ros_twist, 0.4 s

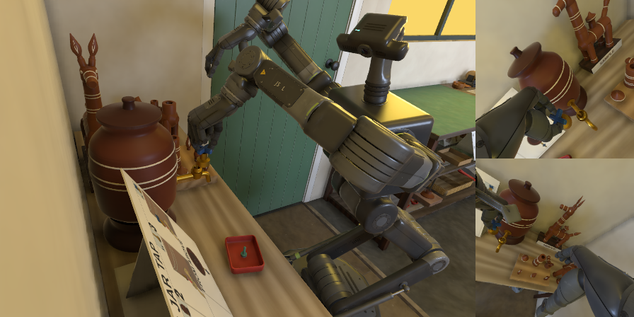R 449 -130 342, 0 0 -100, 100 0 0, 96, tips 15 -12 123, 21 106 124, 4 106 125, -13 107 122, -28 104 102. L 545 96 229, -1 0 -100, -100 -9 1, 6, tips 15 -32 125, 15 -61 126, 7 -45 63, -10 -42 56, -22 -42 51. Camera 623 737 596, -21 -83 -52, -98 20 9

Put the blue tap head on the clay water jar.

right_twist: {linear: {x: 0.000, y: -0.002, z: 0.000}, angular: {x: 0.00, y: 0.00, z: 0.00}}
right_gripper: {position: 0.096}
right_thumb: {thumb_x: 0.000, thumb_y: 0.000, thumb_z: 0.000}
right_index: {index_x: 0.000, index_y: 0.000, index_z: 0.000}
right_middle: {middle_x: 0.000, middle_y: 0.000, middle_z: 0.000}
right_ring: {ring_x: 0.000, ring_y: 0.000, ring_z: 0.000}
right_little: {little_x: 0.000, little_y: 0.000, little_z: 0.000}
left_twist: {linear: {x: 0.028, y: -0.071, z: -0.020}, angular: {x: -0.02, y: 0.00, z: 0.07}}
left_gripper: {position: 0.000}
left_thumb: {thumb_x: 0.000, thumb_y: 0.000, thumb_z: 0.000}
left_index: {index_x: 0.000, index_y: 0.000, index_z: 0.000}
left_middle: {middle_x: 0.000, middle_y: 0.000, middle_z: 0.000}
left_ring: {ring_x: 0.000, ring_y: -0.005, ring_z: -0.003}
left_little: {little_x: 0.000, little_y: 0.000, little_z: 0.000}
